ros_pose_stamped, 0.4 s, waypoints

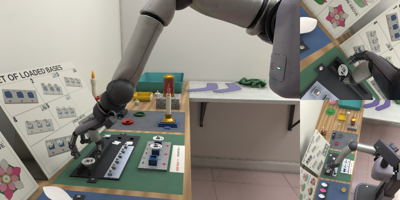R 570 -30 47, 0 0 -100, 100 0 0, 44, tips 13 11 104, 20 68 105, 5 68 105, -8 34 55. Base. Camera 304 532 353, 16 -96 -25, -99 -16 -1
pose: {position: {x: 0.5702, y: -0.0302, z: 0.0470}, orientation: {x: 0.706, y: 0.708, z: -0.001, w: 0.001}}
gripper: {position: 0.0445}
thumb: {thumb_x: 0.0127, thumb_y: 0.0108, thumb_z: 0.1044}
index: {index_x: 0.0204, index_y: 0.0679, index_z: 0.1049}
middle: {middle_x: 0.0050, middle_y: 0.0678, middle_z: 0.1055}
ring: {ring_x: -0.0084, ring_y: 0.0339, ring_z: 0.0550}
base: {forward: 0.0000, left: 0.0000, turn_left: 0.000}

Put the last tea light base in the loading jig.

pose: {position: {x: 0.5695, y: -0.0326, z: 0.0321}, orientation: {x: 0.706, y: 0.708, z: -0.001, w: 0.001}}
gripper: {position: 0.0446}
thumb: {thumb_x: 0.0126, thumb_y: 0.0108, thumb_z: 0.1045}
middle: {middle_x: 0.0050, middle_y: 0.0680, middle_z: 0.1054}
ring: {ring_x: -0.0084, ring_y: 0.0339, ring_z: 0.0551}
base: {forward: 0.0001, left: 0.0000, turn_left: 0.000}
